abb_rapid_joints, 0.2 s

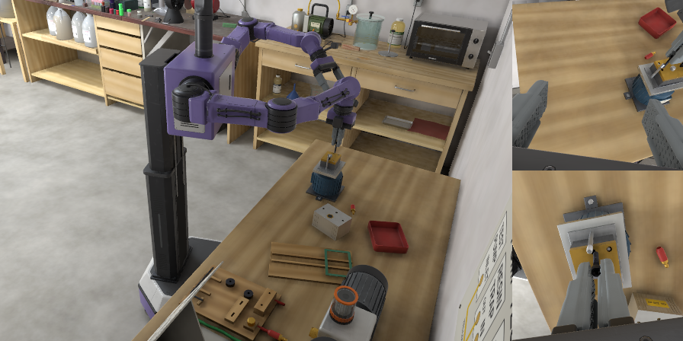R joints 92 10 90 69 55 111 -48, 555 7 208, 0 0 -100, 95 -31 0, 9. L joints 166 80 21 121 98 48 -24, 525 262 333, 57 -51 -64, -66 -75 0, 94. Torso joints 788. Base. Camera 451 -1417 934, -11 84 -53, 98 17 6
T_ROB_R: MoveAbsJ [91.5,9.7,90.1,69.1,55.5,110.8,-48.1], vmax, fine, tool0;
T_ROB_R: g_MoveTo 8.9;
T_ROB_L: MoveAbsJ [166.4,80.0,20.7,120.9,97.8,48.3,-23.6], vmax, fine, tool0;
T_ROB_L: g_MoveTo 94.0;
Set_torso [788.1];
Set_base [0.0,0.0,0.0];

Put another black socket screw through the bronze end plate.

T_ROB_R: MoveAbsJ [91.7,9.5,89.6,69.5,55.1,111.1,-47.7], vmax, fine, tool0;
T_ROB_R: g_MoveTo 0.0;
